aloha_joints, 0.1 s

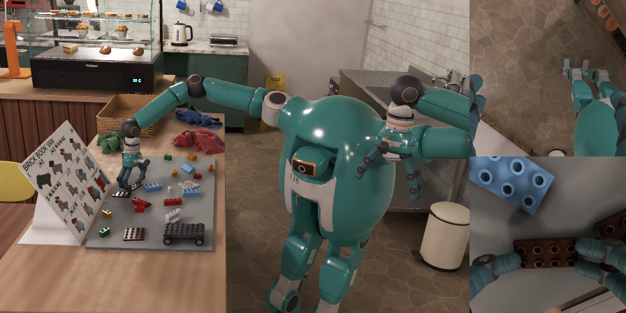R joints 77 90 -101 71 114 -60 -26, 410 -607 19, 0 0 -100, 96 27 0, 50, tips 0 -34 132, 12 34 134, -12 34 134. L joints 106 101 -61 124 -54 107 -37, 286 319 340, 0 0 -100, 0 -100 0, 126, tips 0 75 145, 12 -74 147, -12 -74 147. Torso joints 481. Base. Camera 1262 703 807, -68 -62 -39, -69 72 5
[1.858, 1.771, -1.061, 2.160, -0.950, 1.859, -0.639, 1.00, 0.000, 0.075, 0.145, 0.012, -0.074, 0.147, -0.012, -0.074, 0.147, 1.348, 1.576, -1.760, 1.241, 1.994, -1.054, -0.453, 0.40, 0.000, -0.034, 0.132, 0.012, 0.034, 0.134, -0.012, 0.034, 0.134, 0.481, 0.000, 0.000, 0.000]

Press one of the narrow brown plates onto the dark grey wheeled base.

[1.852, 1.769, -1.065, 2.159, -0.953, 1.856, -0.642, 1.00, 0.000, 0.075, 0.145, 0.012, -0.074, 0.147, -0.012, -0.074, 0.147, 1.390, 1.578, -1.809, 1.248, 2.008, -1.053, -0.453, 0.28, 0.000, -0.030, 0.131, 0.012, 0.030, 0.133, -0.012, 0.030, 0.133, 0.482, 0.000, 0.000, 0.000]
